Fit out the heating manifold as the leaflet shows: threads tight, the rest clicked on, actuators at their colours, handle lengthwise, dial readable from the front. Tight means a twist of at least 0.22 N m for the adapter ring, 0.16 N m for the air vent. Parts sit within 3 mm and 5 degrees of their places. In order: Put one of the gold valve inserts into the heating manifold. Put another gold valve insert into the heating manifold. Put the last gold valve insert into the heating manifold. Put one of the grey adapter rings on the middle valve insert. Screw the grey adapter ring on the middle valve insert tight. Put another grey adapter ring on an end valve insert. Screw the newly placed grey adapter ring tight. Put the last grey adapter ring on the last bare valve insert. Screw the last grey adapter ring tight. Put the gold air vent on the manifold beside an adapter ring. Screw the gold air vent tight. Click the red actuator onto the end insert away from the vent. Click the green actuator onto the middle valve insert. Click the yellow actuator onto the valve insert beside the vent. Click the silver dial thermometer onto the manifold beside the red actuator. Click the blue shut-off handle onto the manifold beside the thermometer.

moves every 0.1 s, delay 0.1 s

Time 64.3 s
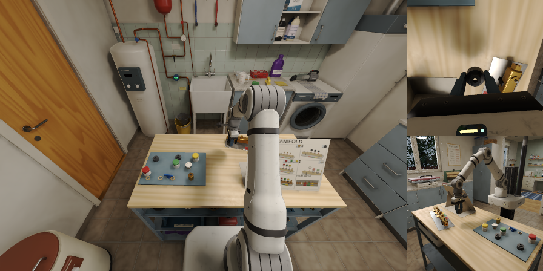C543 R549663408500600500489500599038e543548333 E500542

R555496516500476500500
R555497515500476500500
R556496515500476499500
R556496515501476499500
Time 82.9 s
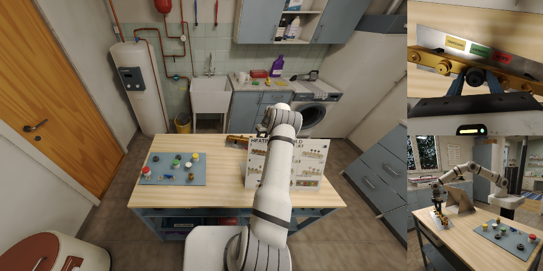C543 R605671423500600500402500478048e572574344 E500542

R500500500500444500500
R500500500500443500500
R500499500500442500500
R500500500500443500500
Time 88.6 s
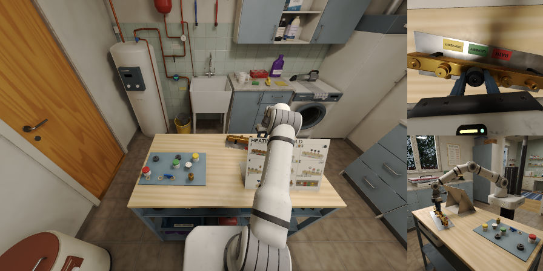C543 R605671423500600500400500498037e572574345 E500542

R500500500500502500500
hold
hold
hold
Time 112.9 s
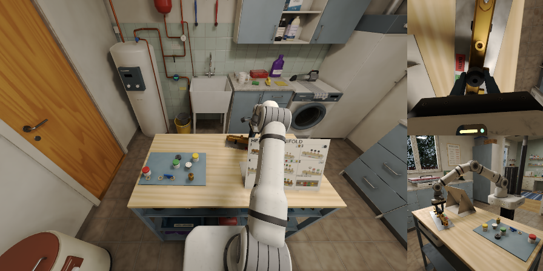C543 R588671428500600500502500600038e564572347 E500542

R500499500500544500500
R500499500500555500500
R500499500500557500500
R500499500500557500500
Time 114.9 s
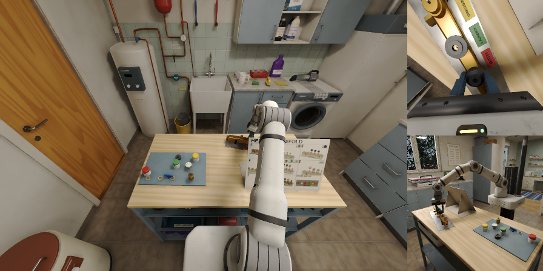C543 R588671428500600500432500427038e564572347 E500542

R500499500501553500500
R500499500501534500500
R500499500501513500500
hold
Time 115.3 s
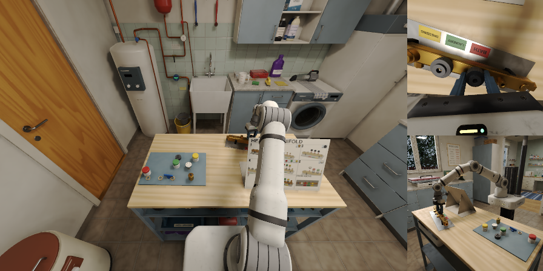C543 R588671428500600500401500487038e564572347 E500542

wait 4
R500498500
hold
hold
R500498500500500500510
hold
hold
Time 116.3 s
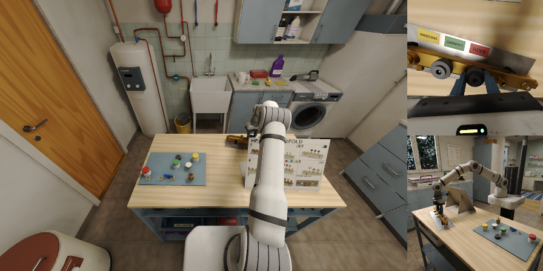C543 R588671428500600500401500489038e564572347 E500542

hold
hold
hold
R500501499500488500500
R500500499500466500500
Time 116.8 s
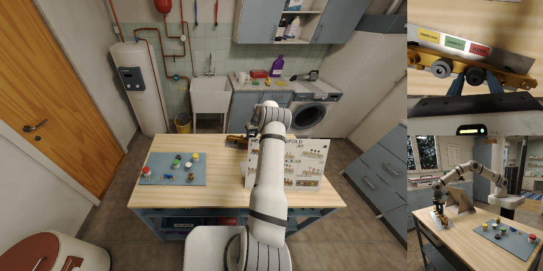C543 R588671428500600500401500489048e564572347 E500542

R500500500501450500500
R500499500501444500500
R500500500500443499500
R500500500500443499500
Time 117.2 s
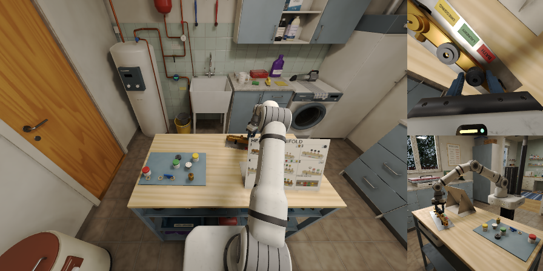C543 R588671428500600501426500433048e564572346 E500542

R500500500500443500500
R500499499500443500500
R500499499500443500500
R500500500500443500500
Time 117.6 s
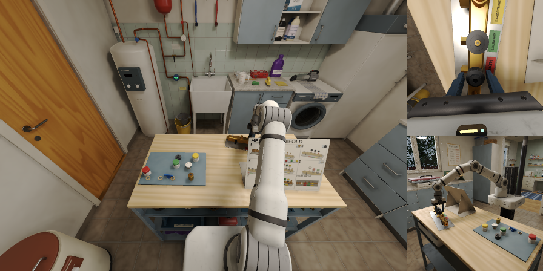C543 R588671428500600500500500400048e564572346 E500542

R500500500500443499500
R500500500500443499500
R500499500500443500500
R500500500500443500500
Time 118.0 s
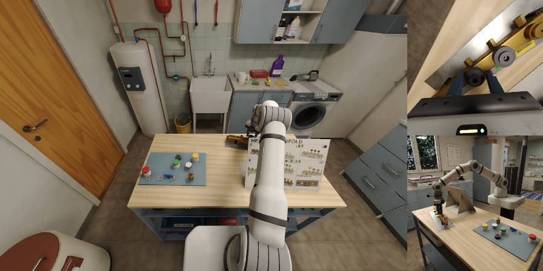C543 R588671428500600500574500433048e563572347 E500542

R500500499500442500500
R500499499500442499500
R500499500500443499500
R500500500500443500500
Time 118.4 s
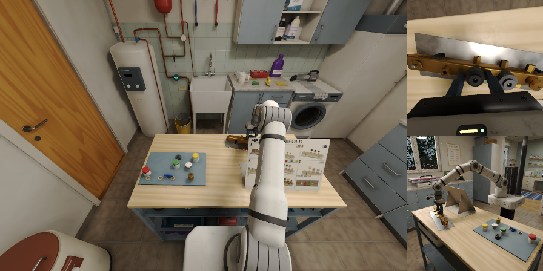C543 R588671428500600500599500510048e564572346 E500542

R500500500500443500500
R500500500500443499500
R500499500500443499500
R500500500500443500500
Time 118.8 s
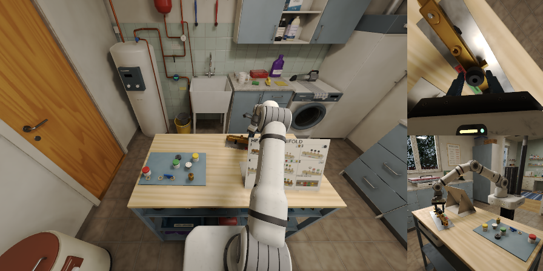C543 R588671428500600500560500580048e564572347 E500542

R500500500500456500500
R500500499500478500500
hold
hold
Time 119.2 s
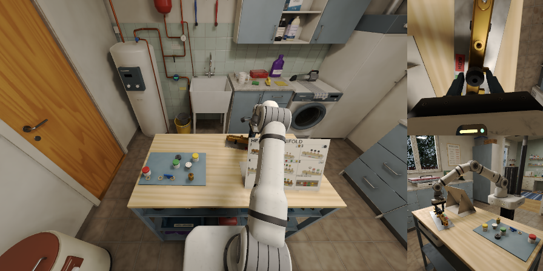C543 R588671428500600500503500600048e564572347 E500542

R501499500500500500460
R500499500500500500460
R500500500500500500460
R500500500500501500461
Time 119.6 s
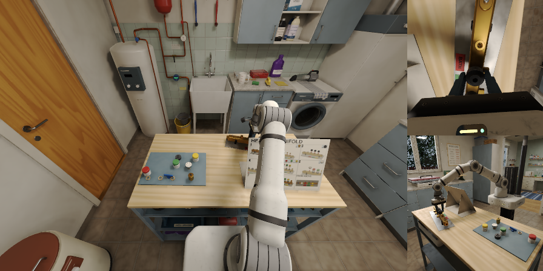C543 R588671428500600500502500600039e564572347 E500542

hold
hold
R500500500500512500500
R500500500500534500500
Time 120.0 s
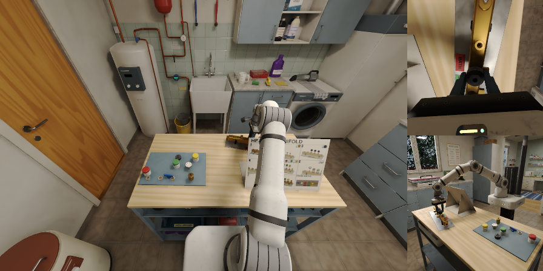C543 R588671428500600500503500600038e564572347 E500542

R500500500500550500500
R500500500500556500500
R500500500500557500500
R500500500500557500500
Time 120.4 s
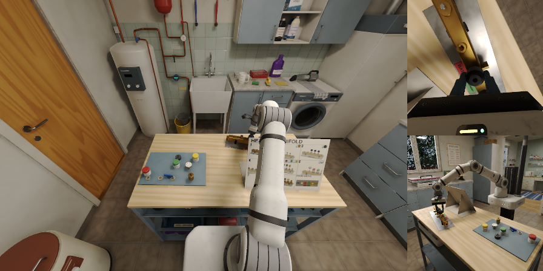C543 R588671428500600500561500579038e564572347 E500542

R500500500500557500500
R500500500500557500500
R500500500500557500500
R500500500500558500500
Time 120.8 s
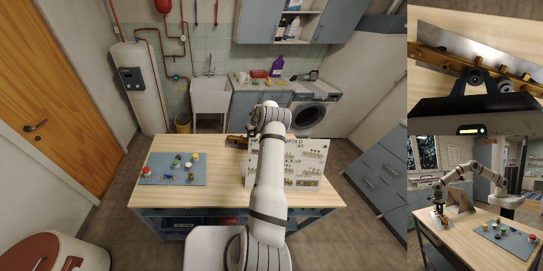C543 R588671428500600500600500508038e564572347 E500542

R500500500501558500500
R500500500501557500500
R500500500500557501500
R500500500500557501500
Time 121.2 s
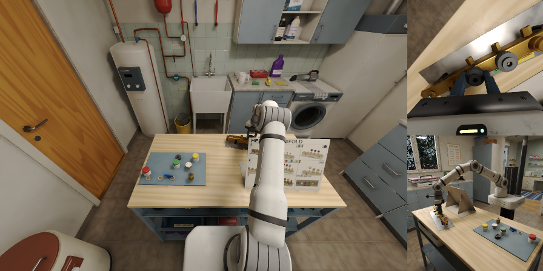C543 R588671428501600500573500431038e563572347 E500542

R501500500501557501500
R501500500501557500500
R501500500501557500500
R501500500501558500500
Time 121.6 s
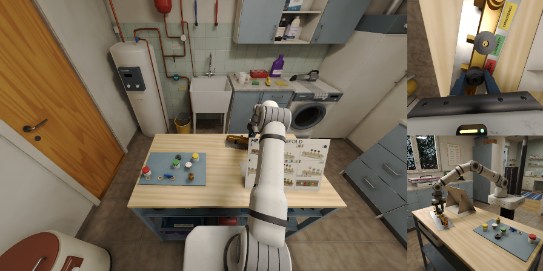C543 R588671428500600500498500400038e564572347 E500542

R501500500501558500500
R501500500501557500500
R501500500501557500500
R501500499501557500500
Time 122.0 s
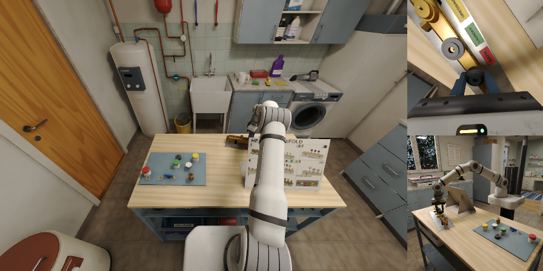C543 R588671428500600500425500434038e564573347 E500542

R500500499500545500500
R500500499500523500500
R500500500
hold
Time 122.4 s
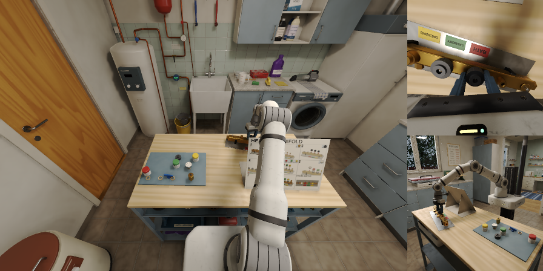C543 R588671428500600500401500487038e564572347 E500542

R500500500500502500500
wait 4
R500501500
hold
hold
R500501500500501500511
hold
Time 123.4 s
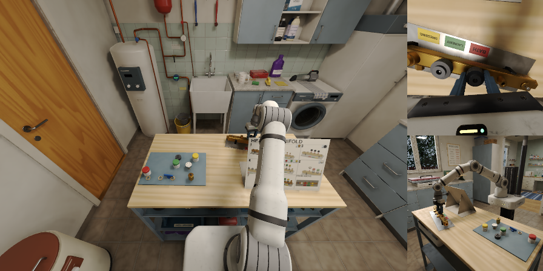C543 R588671428500600500401500489038e564572347 E500542

hold
hold
hold
hold
R500496500
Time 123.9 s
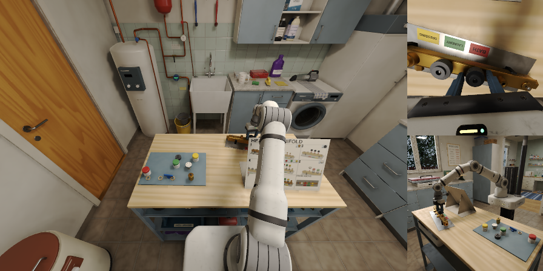C543 R588671428500600500401500490049e564572347 E500542

R500489500
R498477499500499500500
R494463498500497500500
R482463495500491500500
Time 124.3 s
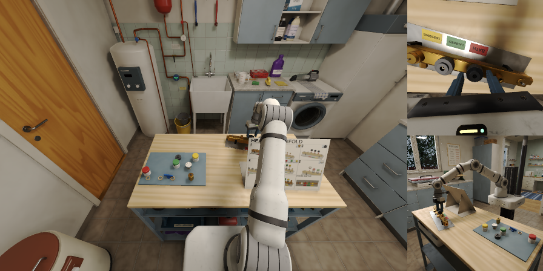C543 R587665427500600500401500489049e563570345 E500542

R465475491500482500500
R452490487500476500506
R446500486500473500500
R445505486500473500500
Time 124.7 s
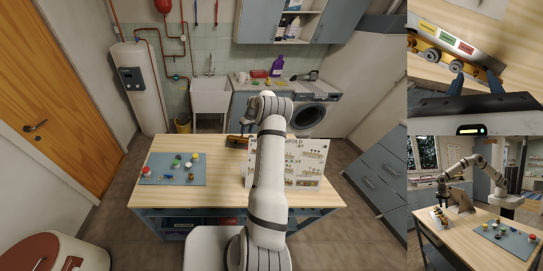C543 R572656424500600501407500462055e556559341 E500542

R445507486500473500500
R445507486500472500500
R445507485499472500500
R445506485499473500500
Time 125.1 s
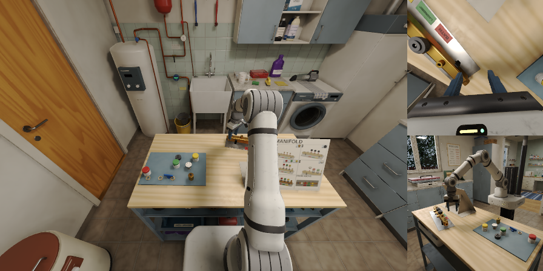C543 R549659418500600501430501428055e544553338 E500542

R445507486500473500500
R445507486500472500500
R445507486500472501500
R445506486500473501500
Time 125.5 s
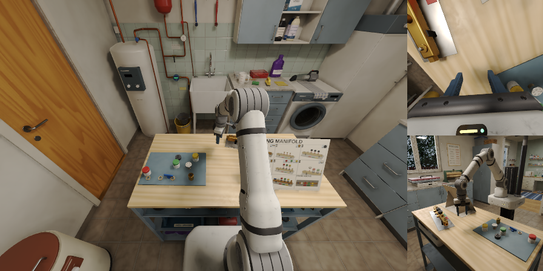C543 R525662412501600500464501407055e533550335 E500542

R446506485500473500500
R445507485500472500500
R445507486500472500500
R445507486500473500500
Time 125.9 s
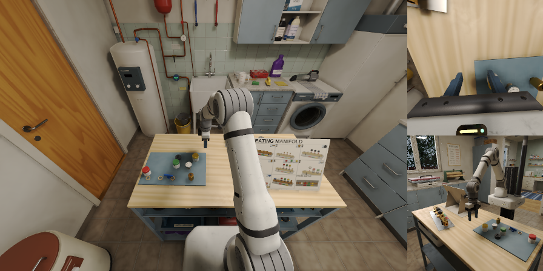C543 R502665407501600501504500400055e521550334 E500542

R445506486500473501500
R445506486499472501500
R445507486499472500500
R447508486500474500500
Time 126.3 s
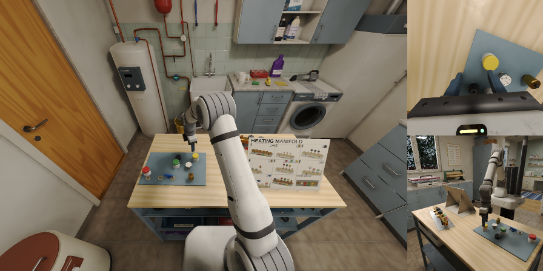C543 R478667401500600500544500410055e509552332 E500542

R450508487500476500500
R462509490500480501500
R476511494500488501500
R489509497500494501500
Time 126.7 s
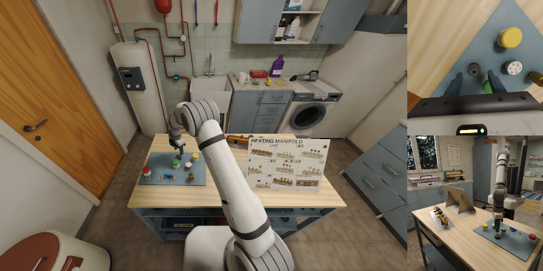C543 R460671396500600500570500429055e498557331 E500542

R496504498500498500500
hold
R501500500
hold
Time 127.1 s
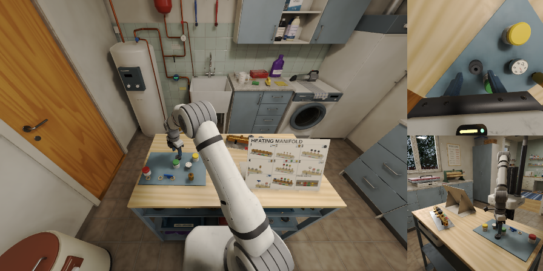C543 R458673396500600500572500431055e496559331 E500542

hold
R501506500
R501513499
R501523499
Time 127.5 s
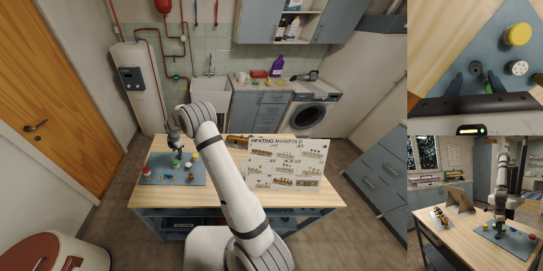C543 R458675396500600500572500431055e496559331 E500542

R500528500
R500525500
R500517500
R500508500
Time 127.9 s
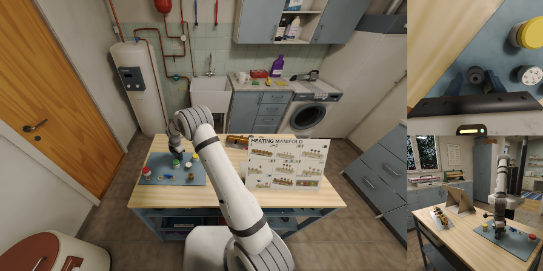C543 R458685396500600500572500431055e494565334 E500542

hold
hold
R500499499500500500460
R500499499500500500460
R500499500500500500460
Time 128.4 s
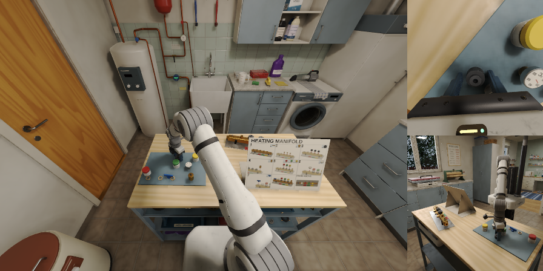C543 R458686396500600500572500431055e494566335 E500542

hold
R501500500500500500460
R500500500500500500462
hold
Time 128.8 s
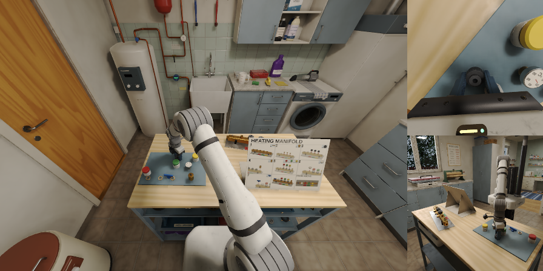C543 R458686396500600500572500431038e494566335 E500542

R500500500
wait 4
R500493499
R502484500500499500500
R510471502500495500500
R520464505500489500500
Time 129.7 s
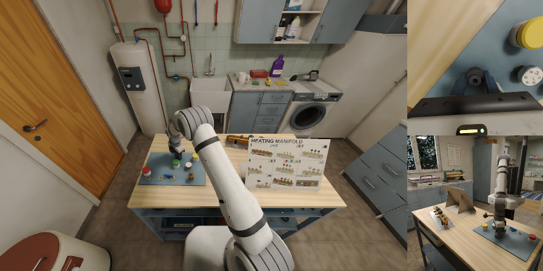C543 R459683396500600500572500431038e495564334 E500542

R535466509500480500500
R547475512500473500500
R554486514500470500500
R556492514500469499500
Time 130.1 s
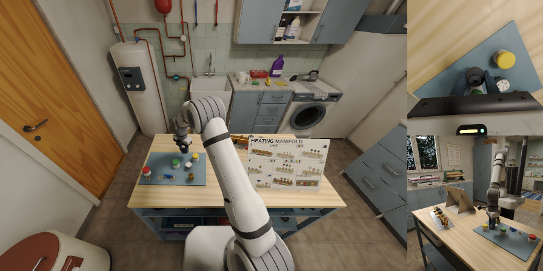C543 R472670399500600501588501453038e504555332 E500542

R556495514500468499500
R556496514500468499500
R557496514500468499500
R557496513500467499500
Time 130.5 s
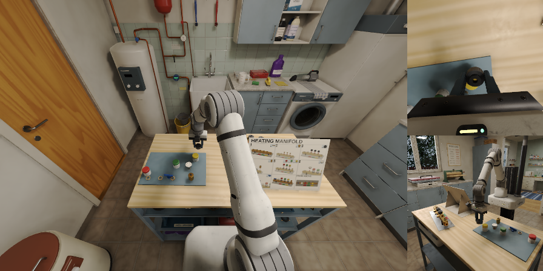C543 R496668405500600500600500497038e517551334 E500542

R557496512500467500500
R557496512500468500500
R557495511500468499500
R557496510501467499500
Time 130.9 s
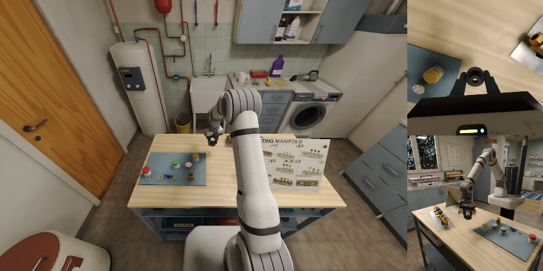C543 R520666410499600500590501543038e529551336 E500542

R557496509501467499500
R558496509500468499500
R558496508500468499500
R557496507500467500500
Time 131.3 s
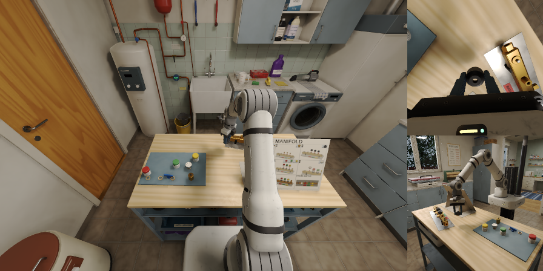C543 R544664414500600500561500579038e541552337 E500542

R557496506500467500500
R558496506500468499500
R558496505500468499500
R558496504500468499500
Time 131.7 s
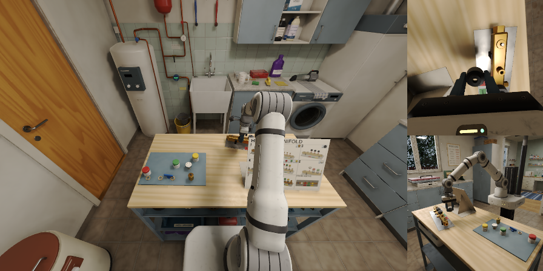C543 R569663416500600500518500598038e553555338 E500542

R558496503501467500500
R558496503501467500500
R558496503500468499500
R558497502500468499500
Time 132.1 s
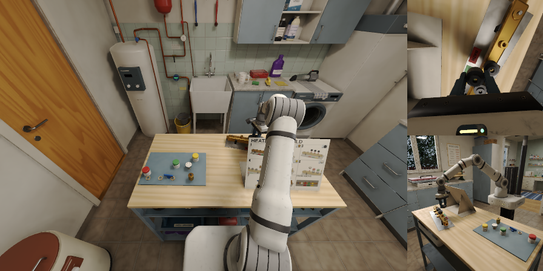C543 R593661418499600500471499596038e566560339 E500542

R555499502500470500500
R550500502500473500500
R535504502500480499500
R521506501501487499500
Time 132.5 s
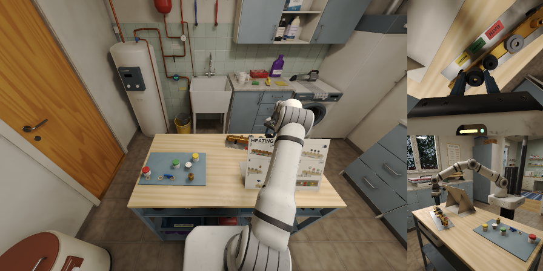C543 R617661418499600500433500574038e577570340 E500542

R509504500
hold
R500500500500500500500
hold
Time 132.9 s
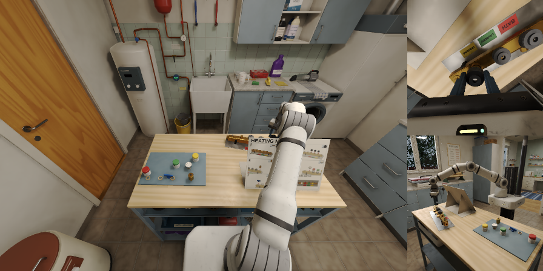C543 R622662418500600500425500566038e580573340 E500542

hold
R498504501
R497509502
R498513502
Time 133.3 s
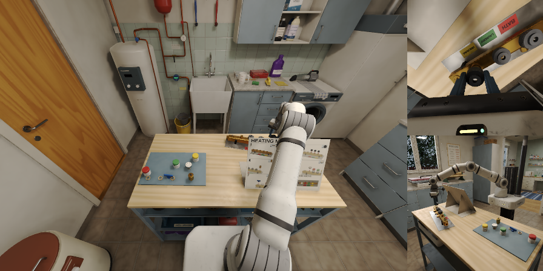C543 R622663419500600500425500566038e580574341 E500542

R500513501
R500513500
R500511499500503500500
R500507500500518500500
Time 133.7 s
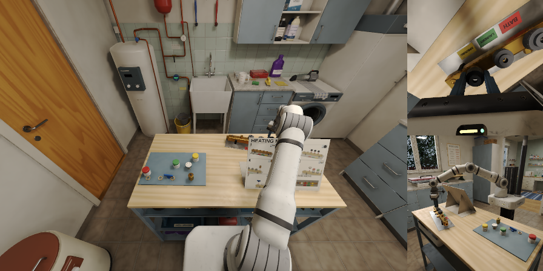C543 R622669419500600500425500566038e581577342 E500542

R499502501500535500500
R499502501500548500500
R499502501500554500500
R500502501500557500500
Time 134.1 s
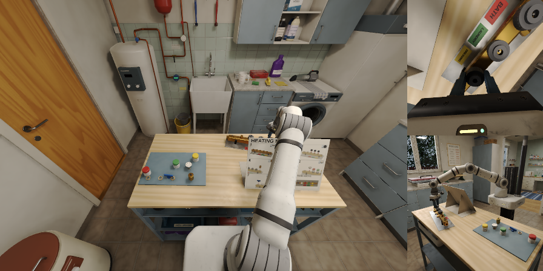C543 R622670419500600500460500592038e581577342 E500542

R500502501500558500500
R500502501500558501500
R500502501501558501500
R500502501501558500500
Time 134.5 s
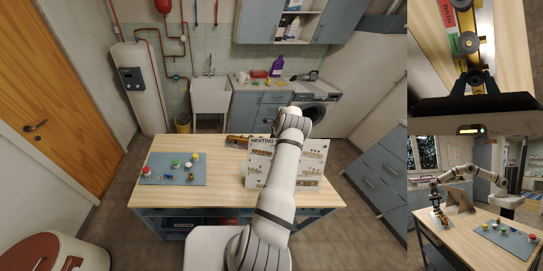C543 R622670419500600500540500591038e581578342 E500542

R500501501500558500500
R500501501500558500500
R501501501500558500500
R501501501501557500500
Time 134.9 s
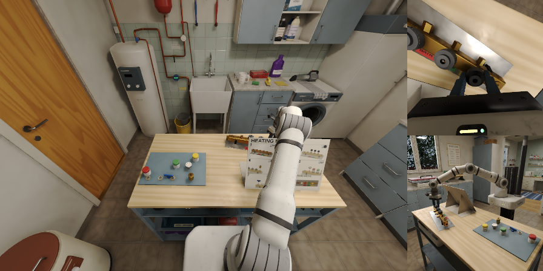C543 R622670419500600500595500531038e581578342 E500542

R501501501501557500500
R501501501500558501500
R501501501500558501500
R501501500501558500500
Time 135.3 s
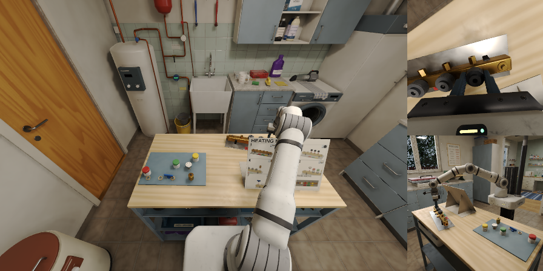C543 R622670419500600500587500451038e581578343 E500542

R501501500501558500500
R501501500501557501500
R501501500501557501500
R500501500501557500500
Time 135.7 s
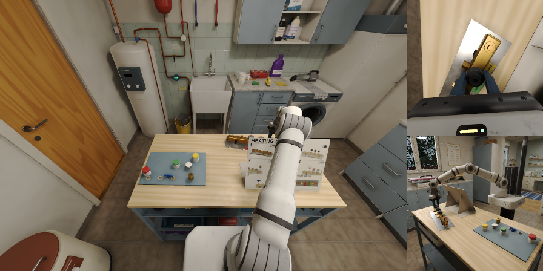C543 R622670419500600500522500402038e581578342 E500542

R500501500501557500500
R500501500501557500500
R500501500501558500500
R500501500501558500500
